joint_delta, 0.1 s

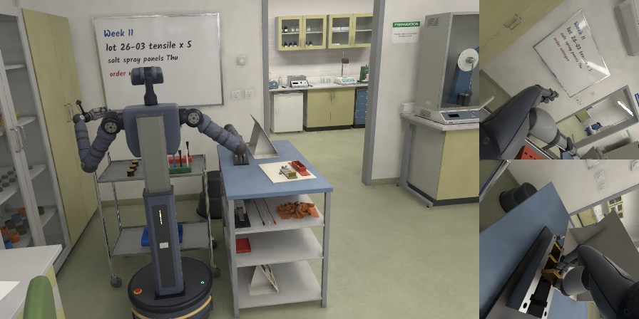R joints -5 51 9 105 21 -69 11, 476 -549 931, -4 -41 -91, 99 -17 3, 4, tips 16 36 125, 25 53 126, 6 55 125, -10 43 56, -22 42 51. L joints 16 32 32 118 85 -66 67, 508 327 1280, 36 -93 8, -93 -35 4, 96, tips 15 12 123, 21 -106 124, 4 -106 125, -13 -107 122, -28 -104 102. Torso joints 768. Base. Camera -1978 -177 1661, 94 -14 -31, -16 -99 -4

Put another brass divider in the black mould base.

R499496497495495507500496t503513496i497492497m500496498r500499500l500500500
